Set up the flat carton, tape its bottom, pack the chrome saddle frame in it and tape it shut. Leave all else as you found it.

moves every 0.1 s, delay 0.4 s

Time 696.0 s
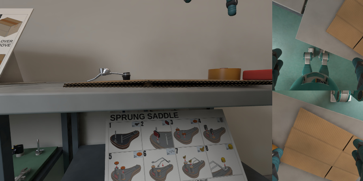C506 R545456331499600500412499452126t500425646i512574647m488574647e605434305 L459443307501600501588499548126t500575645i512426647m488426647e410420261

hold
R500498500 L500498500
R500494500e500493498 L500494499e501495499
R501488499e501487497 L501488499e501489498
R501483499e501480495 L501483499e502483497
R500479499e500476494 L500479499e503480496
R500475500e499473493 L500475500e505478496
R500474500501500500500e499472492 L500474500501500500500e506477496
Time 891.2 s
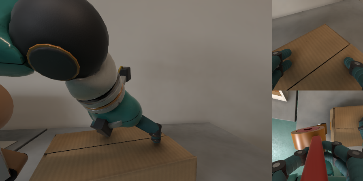C506 R440487302496600499595504530015t500483645i512514646m488516646e515447311 L497531324520566573594507468098t500559646i512443647m488443646e414486260

R511498504503500492500e498487493
hold
hold
R508492504500500499500e505490499
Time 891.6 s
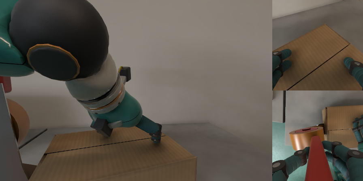C506 R445493304508600503595492530015t500483645i512515647m488517647e514447310 L497531324520566573594507468098t500558645i512443647m488442646e414486260

R512485505499500500500e511484500
R514480505499500501500e513484501 Lm500503501
R514482505500500501500 Lm500503500
R514483506500500502500
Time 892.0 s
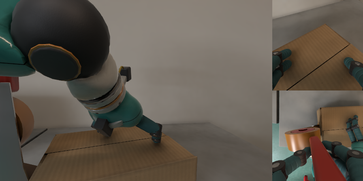C506 R447493304511599505595488530015t500482645i512515647m488515647e514444310 L497531324520566573594507468098t500558645i512443647m488443647e414486260

R516485507499500503500
R519490507498500504500
R522494508497500506500 Lt500498501
R523495508497500507500
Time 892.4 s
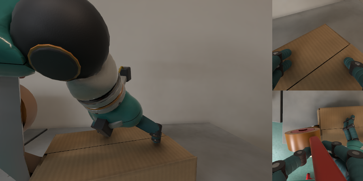C506 R451486306504600502595495530015t500482645i512514647m488515647e522439312 L497531324520566573594507468098t500558645i512443647m488443647e414486260

R524495509497500507500
R523497509497500507500
R522499508497500507500
R522498508497500506500 Lm500503501
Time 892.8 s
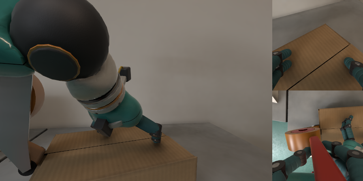C506 R457482308492600498595508530015t500483645i512515647m488516647e535438317 L497531324520566573594507468098t500559645i512443647m488443646e414486260

R522498508498500506500t500532482m500474486 Lt500498500
R522499508498500504500
R520500507499500502500
R512500505
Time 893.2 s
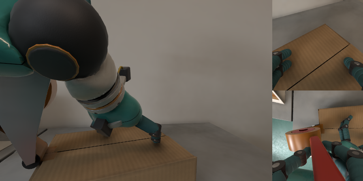C506 R466480311478597493593523529015t500483645i512515647m488516647e551441321 L497531324520566573594507467098t500558646i512443647m488443646e414486260

R503501502t500531483m500473486
Lm500504501
R499501501499500499500
R500501501
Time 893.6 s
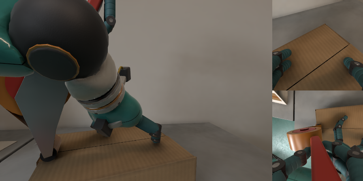C506 R475479314470595490590532529015t500483644i512515647m488516647e564444322 L497531324520566573594507468098t500558645i512443647m488442647e413486260

Lt500499500
L499505500m500504500
R499502501500502500500 L502495499499498502500
R499503502499503499500 L504485497499497502500t500495501i500503500m500506500
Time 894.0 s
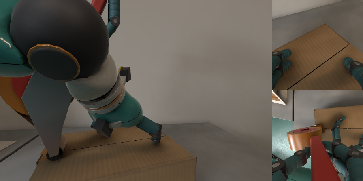C506 R475479315470595490591531529015t500483644i512515647m488516647e565444322 L497531324520566573594507468098t500558645i512443647m488442647e414486260

L503485490500502503500t500488500i500511500m500510500
L501494481501507505500i500511500m500512500
L499499477501509506500i500511500m500512500
L499500477501510506500t500495500i500511500m500512500
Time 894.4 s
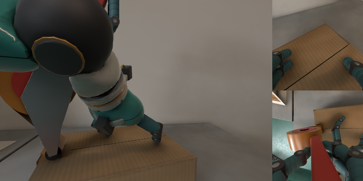C506 R475479315470595490591531528015t500483644i512515647m488516647e565444322 L498530323519567572595507469097t500558645i512443647m488445647e414485261

L500501477501511506500t500496500i500511500m500512500
L500501477501510506500t500494500i500512500m500512500e493489496
L500501478501510506500t500492500i500512500m500512500e494489497
L499502479500509505500t500489500i500512500m500512500
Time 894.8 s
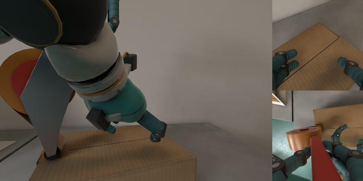C506 R475479315471595490591531526015t500483644i512515647m488516647e565444322 L499526317520567572592514462074t500547645i512454647m488456647e413481261

L496510485500506503500t500488500i500513500m500513500
R501502501 L494516494t500488500i500513500m500513500
R509502504 L495516499t500488500i500513500m500508500
R519502507500500500500t500530484i500476488 L497511500t500488500i500506500m500506500
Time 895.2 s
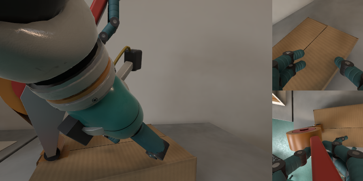C506 R475480315471595490591531526015t500483644i512515647m488516647e565444322 L499526305525567569582523447051t500539646i512469647m488472647e410477259

R529502510 L497509500t500498499i500503499m500503499
R533503512499500500500 Lt500494498i500503498m500507498
R534503514499500500500
R534502513499500500500 Lt500494498
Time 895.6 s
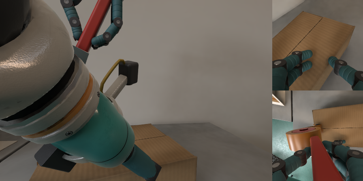C506 R478480316470595490591531526015t500483644i512515647m488516647e566445322 L497531302527567569579525444028t500528646i512484647m488482647e407480257

R536502513499500500500
R535503513499500500500
R535503513499500501500
R535503513
